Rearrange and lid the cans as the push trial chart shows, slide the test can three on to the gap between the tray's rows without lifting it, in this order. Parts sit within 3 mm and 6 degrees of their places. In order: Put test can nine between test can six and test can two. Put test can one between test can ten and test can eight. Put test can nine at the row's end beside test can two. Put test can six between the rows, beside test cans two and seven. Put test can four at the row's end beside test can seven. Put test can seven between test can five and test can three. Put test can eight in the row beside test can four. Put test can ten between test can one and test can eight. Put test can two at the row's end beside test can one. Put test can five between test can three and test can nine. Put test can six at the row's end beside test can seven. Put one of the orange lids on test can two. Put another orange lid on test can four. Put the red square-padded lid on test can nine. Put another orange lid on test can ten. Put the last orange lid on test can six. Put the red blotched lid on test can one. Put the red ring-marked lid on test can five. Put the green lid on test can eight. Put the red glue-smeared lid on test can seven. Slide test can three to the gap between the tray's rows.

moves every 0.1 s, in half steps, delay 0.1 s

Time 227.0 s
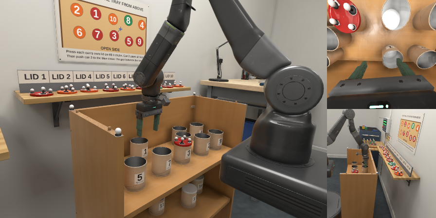C513 R485570438495600505436501423086e519430405

R420498422497502501500
R421496425497502501500
R425498429498502499500
R431498440498502499500
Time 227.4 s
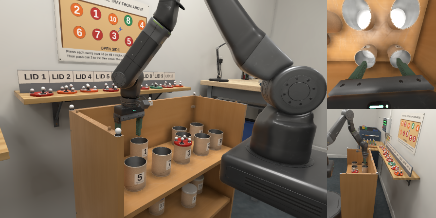C513 R468570422496600504434500424086e512432394

R446496457
R464496475
R481498489
hold
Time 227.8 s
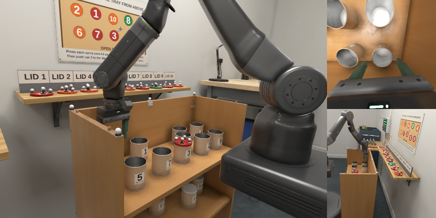C513 R457570414496600504434500425086e507436387

hold
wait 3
R503498502
hold
hold
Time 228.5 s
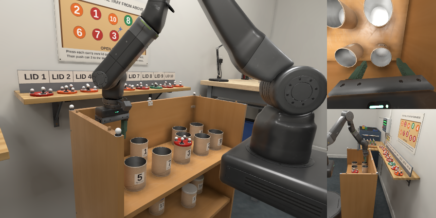C513 R457570414496600503434500425086e507436387

hold
R503518499
R503538499
R503550499
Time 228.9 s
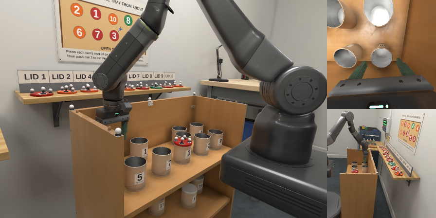C513 R457573414496600503434500425086e506437387

R501546498
R501536498
R503524499
hold
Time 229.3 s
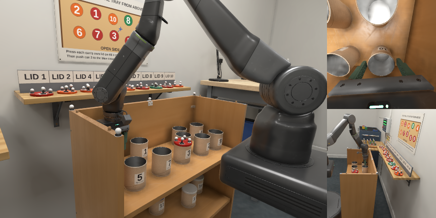C513 R457582413496600503434500425086e500443388

R503502499
hold
R502498501500500500479
R502498501
hold
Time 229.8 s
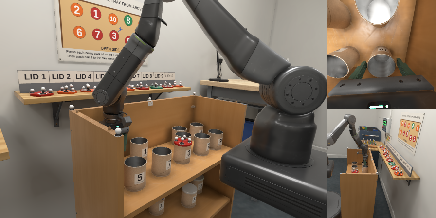C513 R457583414496600503434500425086e500444388

hold
hold
hold
R503492499500500500492
R503478499
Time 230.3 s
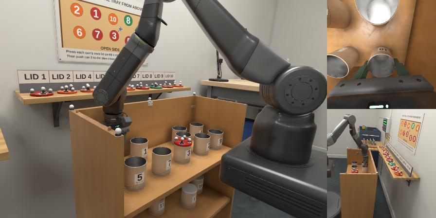C513 R457583414496600503434500425070e500444388

R505456503
R512434507499500502504
R523420516
R537414524500500500500
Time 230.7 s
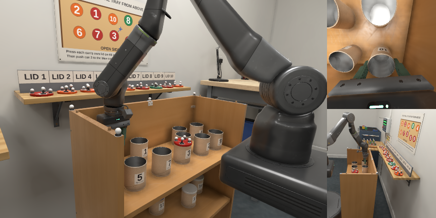C513 R458574414496600503434500425070e505438388

R550418533
R563432543
R571450553
R578470561
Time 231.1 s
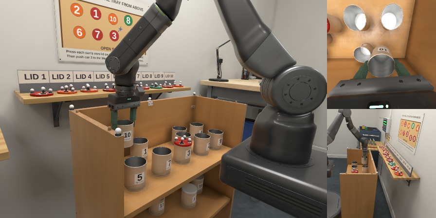C513 R467558421496600503434499425070e519426390

R579486566
R578500568
R577506570
R575510571
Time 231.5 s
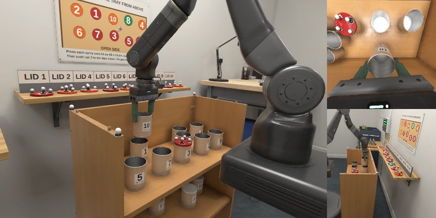C513 R484554435496600503434499425070e528421398

R570510570
R562510565
R550510554
R536506537
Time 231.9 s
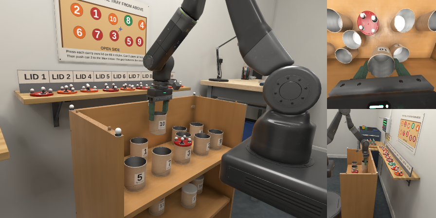C513 R498557450496600503434499425070e533421407

R522502522
R509500508
hold
hold
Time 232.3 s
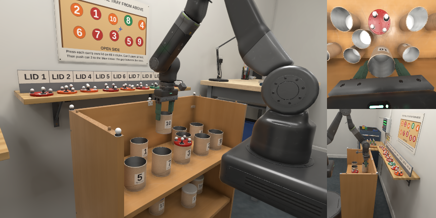C513 R503558455496600503434500425070e535422411

hold
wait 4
R501520498
R499544497
R499570497
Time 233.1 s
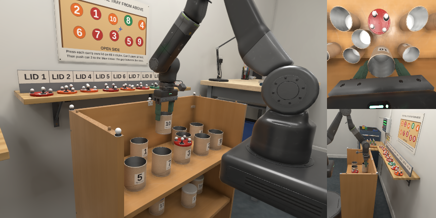C513 R503559455496600503434500425070e534423412

R501582498
R503582499
R502568501
R501546498
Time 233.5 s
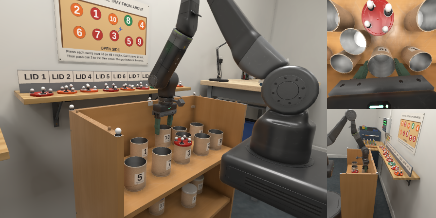C513 R503576455496600503434500425070e524433419

R501528498502500501516
hold
R501502498500500500500
hold
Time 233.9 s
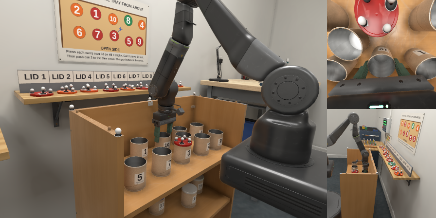C513 R503583455496600504434500425070e520438422

hold
hold
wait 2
R503484499
R505466499
